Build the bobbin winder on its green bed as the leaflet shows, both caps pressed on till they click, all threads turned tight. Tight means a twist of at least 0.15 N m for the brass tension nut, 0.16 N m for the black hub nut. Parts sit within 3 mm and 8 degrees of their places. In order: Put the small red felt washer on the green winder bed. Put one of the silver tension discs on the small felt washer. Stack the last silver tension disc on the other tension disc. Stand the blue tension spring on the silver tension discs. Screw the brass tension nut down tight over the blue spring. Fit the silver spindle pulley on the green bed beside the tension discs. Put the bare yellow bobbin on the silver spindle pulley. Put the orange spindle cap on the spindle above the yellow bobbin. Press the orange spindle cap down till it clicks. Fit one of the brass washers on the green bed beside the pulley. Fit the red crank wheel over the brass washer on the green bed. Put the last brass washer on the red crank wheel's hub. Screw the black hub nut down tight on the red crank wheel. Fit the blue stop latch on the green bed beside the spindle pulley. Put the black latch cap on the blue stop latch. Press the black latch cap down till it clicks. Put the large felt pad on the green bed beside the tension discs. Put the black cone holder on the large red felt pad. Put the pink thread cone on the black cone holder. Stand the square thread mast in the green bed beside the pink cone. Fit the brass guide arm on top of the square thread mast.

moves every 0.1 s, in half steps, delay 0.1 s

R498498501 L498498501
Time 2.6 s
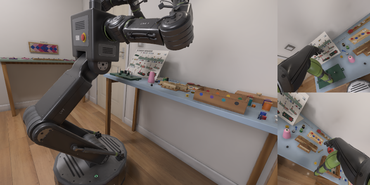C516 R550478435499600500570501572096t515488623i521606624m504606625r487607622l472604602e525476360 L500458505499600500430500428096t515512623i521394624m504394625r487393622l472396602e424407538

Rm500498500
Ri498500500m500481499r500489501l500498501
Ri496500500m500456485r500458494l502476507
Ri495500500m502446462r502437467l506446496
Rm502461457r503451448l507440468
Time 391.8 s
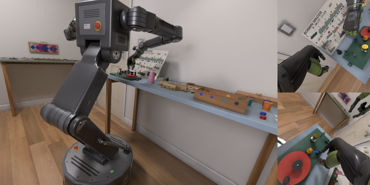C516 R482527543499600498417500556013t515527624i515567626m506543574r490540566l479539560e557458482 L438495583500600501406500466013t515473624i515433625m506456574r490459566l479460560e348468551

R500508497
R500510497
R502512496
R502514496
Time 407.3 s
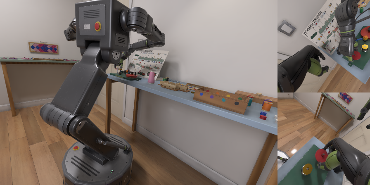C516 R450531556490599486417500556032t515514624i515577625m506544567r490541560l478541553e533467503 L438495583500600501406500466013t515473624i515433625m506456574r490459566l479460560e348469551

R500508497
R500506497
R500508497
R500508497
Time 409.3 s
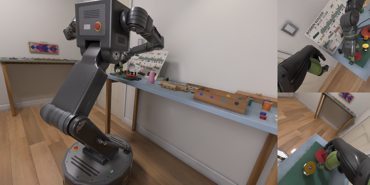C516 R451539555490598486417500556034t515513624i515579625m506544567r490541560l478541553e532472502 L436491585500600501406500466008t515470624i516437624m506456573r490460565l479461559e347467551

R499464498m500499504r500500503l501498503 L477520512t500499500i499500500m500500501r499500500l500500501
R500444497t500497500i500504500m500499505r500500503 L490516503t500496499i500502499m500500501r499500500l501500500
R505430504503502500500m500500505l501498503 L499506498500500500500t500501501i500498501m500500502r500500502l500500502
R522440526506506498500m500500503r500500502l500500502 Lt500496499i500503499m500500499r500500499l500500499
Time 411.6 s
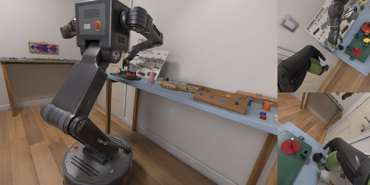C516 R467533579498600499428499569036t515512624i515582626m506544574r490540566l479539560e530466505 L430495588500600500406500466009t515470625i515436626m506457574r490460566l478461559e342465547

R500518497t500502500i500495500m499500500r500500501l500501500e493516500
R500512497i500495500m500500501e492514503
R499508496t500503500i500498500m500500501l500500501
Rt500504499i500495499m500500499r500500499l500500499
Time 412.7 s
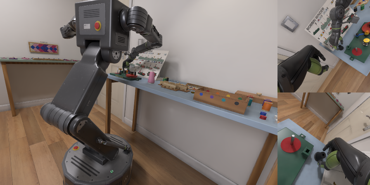C516 R467538579498600499428499569026t515518625i515575626m506543575r490540566l478539560e529469505 L430495588500600500406500466009t515470625i515436626m506457574r490460566l478461559e342465547

Rt500505500i500494500
Rt500505500i500494500
Rt500504500i500494500
Rt500505500i500493500
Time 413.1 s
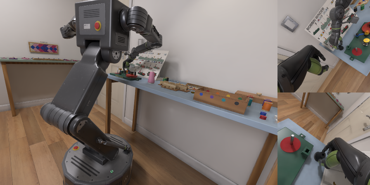C516 R467538579498600499428499569015t515525625i515567626m506543575r490540566l478539560e529469505 L430495588500600500406500466009t515470625i515436626m506457574r490460566l478461559e342465547

Rt500505500i500493500
Rt500503499i500495499
Rt501508498i502491497m500500498r500501498l501501498
Rt501513496i502487495m500500497r501500497
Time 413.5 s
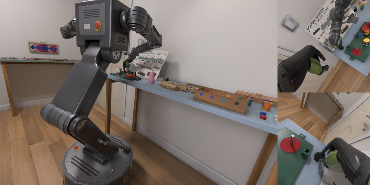C516 R467538579498600499428499569012t515526625i515564626m506543575r490540566l478539560e529469505 L430495588500600500406500466009t515470625i515436626m506457574r490460566l478461559e342465547

Rt501514496m500500497l501501497
Rt501516496i502487496m500500497r500500497
Rm500500497r500500497l500500498
Rt502515496m500500497r500500497l500500498
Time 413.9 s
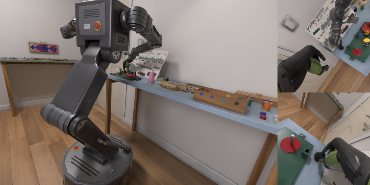C516 R467538579498600499428499569011t515527624i515563625m506544571r490540562l479540556e529469505 L430495588500600500406500466009t515470625i515436626m506457574r490460566l478461559e342465547

Ri502486496m500500497r500500497l500500498
R500494497
R502490496m500500497r500501497l500501498
R502484496
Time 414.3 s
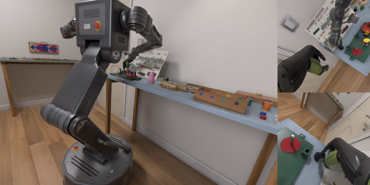C516 R467538579498600499428499569011t515528624i516563626m506544567r490540559l479540554e529469505 L430495588500600500406500466009t515470625i515436626m506457574r490460566l478461559e342465547

R502480496m500500497l500501498
R499466496r499501499l500501498
R496446491499498498500
R483434473499492498500m500501498r500501499
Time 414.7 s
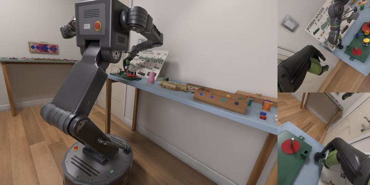C516 R467532579498600499428499569011t515528624i516563626m506544564r490541557l478542551e530466505 L430495588500600500406500466009t515470625i515436626m506457574r490460566l478461559e342465547

R465434451500488500500e516452495
R453442435500486500500e515454494
R450454428500486500500r499502499e510464497
R451468432498488501500e504474499 Le501506502
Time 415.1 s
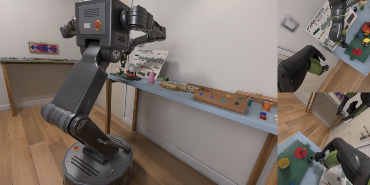C516 R459519568499600499422500562011t515528624i516563626m506545562r490542556l478542551e534457504 L430494588500600500406501466009t515470625i515436626m506457574r490460566l478461559e342464547

R459480441498490501500e500480500
R469486458500492500500
R482508469
R489510481498498501500
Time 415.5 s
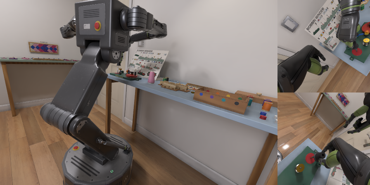C516 R452516557500600499418500557011t515528624i516563626m506545562r490543556l478542551e535451503 L430495588500600500406500466009t515470625i515436626m506457574r490460566l478461559e342465547

R496508491
hold
hold
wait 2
R500500500t503514497
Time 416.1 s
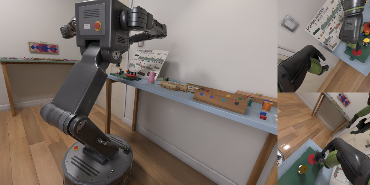C516 R450518555499600498417500556011t515528624i516563626m506545562r490543556l478542551e535452504 L430495588500600500406500466009t515470625i515436626m506457574r490460566l478461559e342465547

hold
R499500498
R500502497
hold
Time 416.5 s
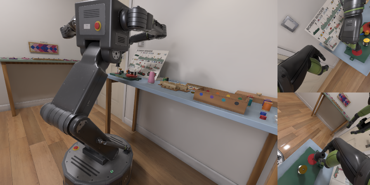C516 R450518556499600498417500556011t516528625i516563626m506545562r490543556l478542551e534453504 L430495588500600500406500466009t515470625i515436626m506457574r490460566l478461559e342465547

R500498497
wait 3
R502498496
hold
R503500498
R503502498
